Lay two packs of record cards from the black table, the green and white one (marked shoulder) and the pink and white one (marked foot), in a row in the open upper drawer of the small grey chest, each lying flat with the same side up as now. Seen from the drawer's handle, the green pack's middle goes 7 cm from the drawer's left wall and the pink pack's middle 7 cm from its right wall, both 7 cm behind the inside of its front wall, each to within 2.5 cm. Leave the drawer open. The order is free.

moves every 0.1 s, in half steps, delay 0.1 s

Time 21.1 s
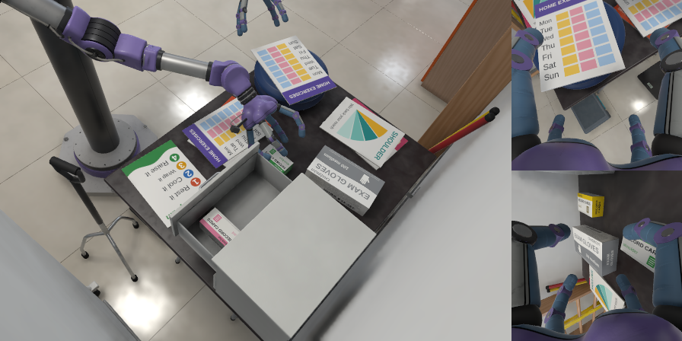C560 R551768425566552446515561578114t500433679i566500679m500567679r433500679 L534763560531567432438460432196t500610679i610500679m500390679r390500679

hold
R500502498
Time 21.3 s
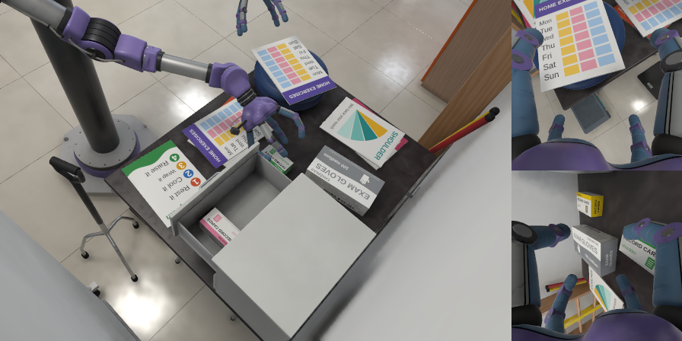C560 R551769425566552446515561578114t500433679i566500679m500567679r433500679 L534763560531567432438460433196t500610679i610500679m500390679r390500679

hold
R500510500500498500500
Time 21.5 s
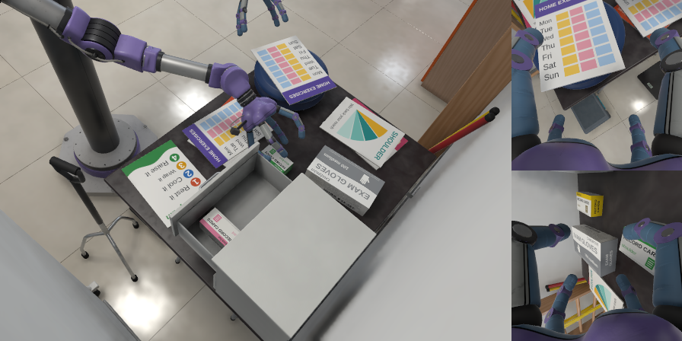C560 R551769425567552446515561578114t500433679i566500679m500567679r433500679 L534763560531567432438460433196t500610679i610500679m500390679r390500679

R502528502500496498500
R502544502500494498500
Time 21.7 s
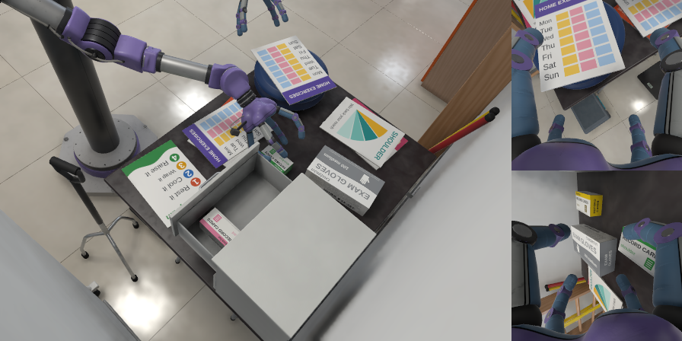C560 R551770425567552447514561578114t500433679i566500679m500567679r433500679 L534763560531567432438460433196t500610679i610500679m500390679r390500679

R502550500499492496500
R502548500499492496500t500512500i488500500m500488500r512500500
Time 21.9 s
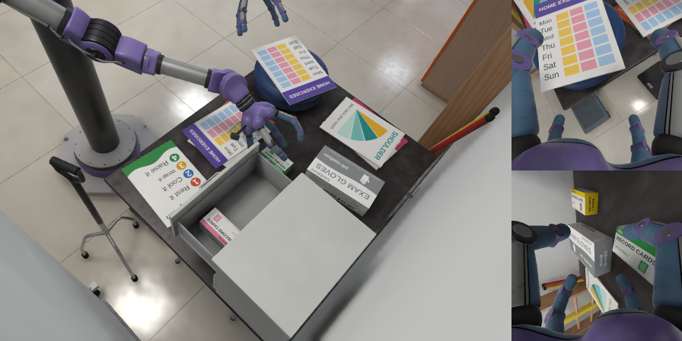C560 R552775426569551448513561578114t500433679i566500679m500567679r433500679 L534763560531567432438460433196t500610679i610500679m500390679r390500679

R500542500500492498500
R498534500500492500500t500512500i488500500m500488500r512500500
